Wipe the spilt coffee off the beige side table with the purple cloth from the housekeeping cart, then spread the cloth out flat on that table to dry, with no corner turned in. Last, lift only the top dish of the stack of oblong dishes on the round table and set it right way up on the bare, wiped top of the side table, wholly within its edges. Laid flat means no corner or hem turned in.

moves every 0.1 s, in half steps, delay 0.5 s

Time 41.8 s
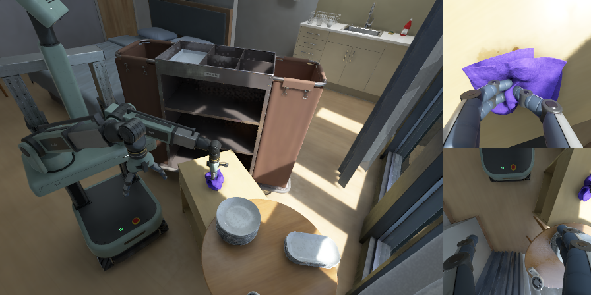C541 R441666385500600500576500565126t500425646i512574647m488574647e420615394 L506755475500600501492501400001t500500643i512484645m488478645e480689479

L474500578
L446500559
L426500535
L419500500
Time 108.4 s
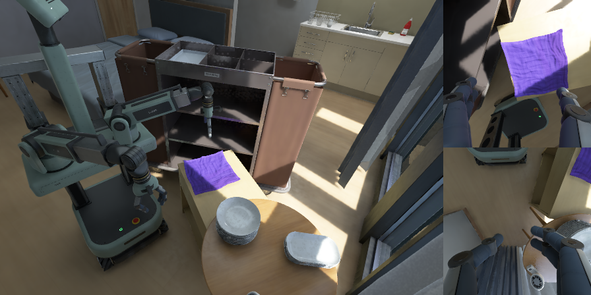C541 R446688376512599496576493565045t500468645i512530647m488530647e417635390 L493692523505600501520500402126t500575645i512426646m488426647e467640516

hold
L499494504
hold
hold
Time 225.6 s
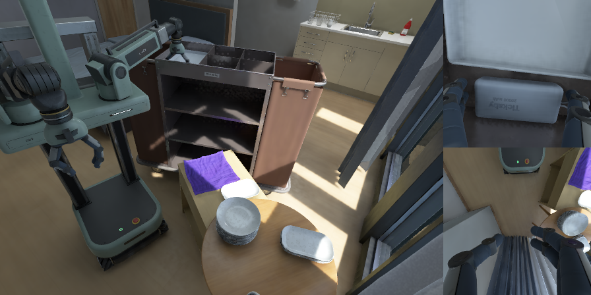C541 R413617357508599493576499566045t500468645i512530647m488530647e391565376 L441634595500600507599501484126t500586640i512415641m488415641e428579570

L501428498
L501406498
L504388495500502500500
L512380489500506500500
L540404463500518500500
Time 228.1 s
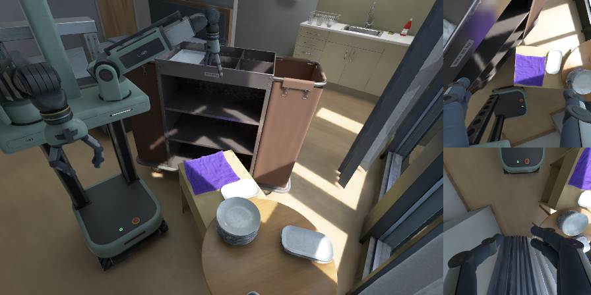C541 R413617357508599493576499566045t500468645i512530647m488530647e391565376 L499610528508600504542500409126t500584641i512417642m488416642e471559522

hold
hold
hold
hold
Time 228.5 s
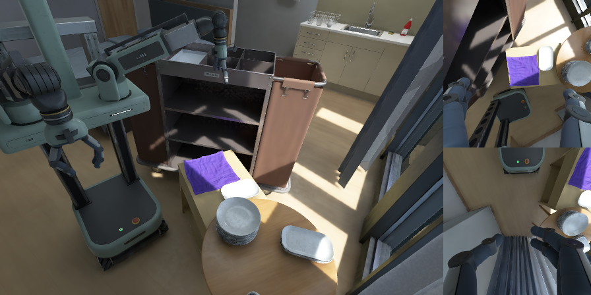C541 R413617357508599493576499566045t500468645i512530647m488530647e391565376 L508611516510600502527500404126t500584641i512417642m488416642e479560511

L498498501
hold
hold
hold
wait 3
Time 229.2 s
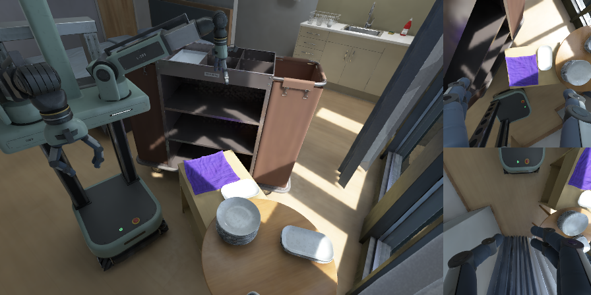C541 R413617357508599493576499566045t500468645i512530647m488530647e391565376 L508611516510600502527499404126t500584641i512417642m488416642e479560511

hold
hold
hold
hold
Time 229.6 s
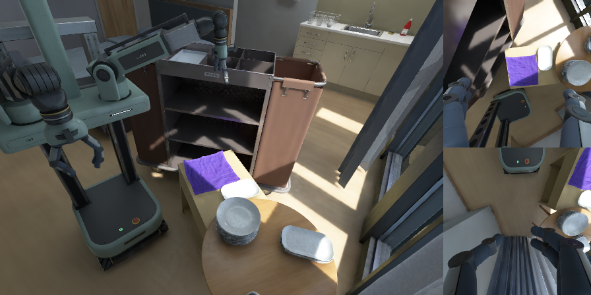C541 R413617357508599493576499566045t500468645i512530647m488530647e391565376 L508611516510599502527499404126t500584641i512417642m488416642e479560511

hold
hold
hold
hold
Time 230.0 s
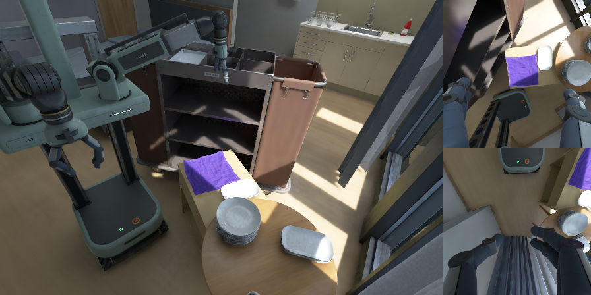C541 R413617357508599493576499566045t500468645i512530647m488530647e391565376 L508611516510600502527499404126t500584641i512417642m488416642e479560511

done
